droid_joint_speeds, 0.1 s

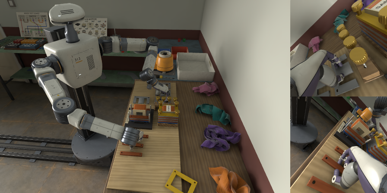R joints 78 17 -89 41 121 -87 -103, 618 -116 12, 0 0 -100, -55 84 0, 9, tips 18 28 108, 18 58 110, 7 45 63, -10 42 56, -22 42 50. L joints 81 56 -100 116 39 -86 106, 531 284 33, 3 2 -100, -79 -61 -4, 22, tips 15 -30 123, 24 -66 125, 7 -69 125, -10 -42 56, -22 -42 51. Torso joints 617. Base. Camera 1062 -536 807, -51 61 -61, 77 63 -2

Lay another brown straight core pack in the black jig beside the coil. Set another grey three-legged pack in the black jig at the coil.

[0.00, 0.00, 0.00, 0.00, 0.00, 0.00, 0.00, 0.79, -0.010, -0.052, -0.011, -0.010, 0.101, -0.012, 0.000, -0.010, 0.031, 0.002, -0.005, 0.021, -0.007, -0.002, 0.013, 0.00, 0.00, 0.00, 0.00, 0.00, 0.00, 0.00, 0.92, 0.000, 0.000, 0.000, 0.000, 0.000, 0.000, 0.000, 0.000, 0.000, 0.000, 0.000, 0.000, 0.000, 0.000, 0.000, 0.000, 0.000, 0.000, 0.00]
